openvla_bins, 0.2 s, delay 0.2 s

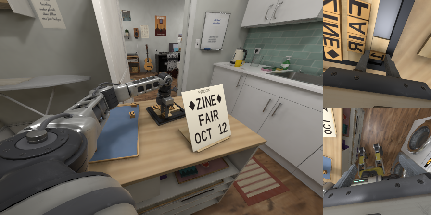R 299 -3 -26, 0 85 52, 71 37 -60, 110. L 17 37 652, 1 85 53, 47 46 -75, 39. Base. Head 45 32. Camera 413, 0 -85 -52

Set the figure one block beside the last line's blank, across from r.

128 128 128 128 128 128 255 128 128 128 128 128 128 124 128 128 128 128 128
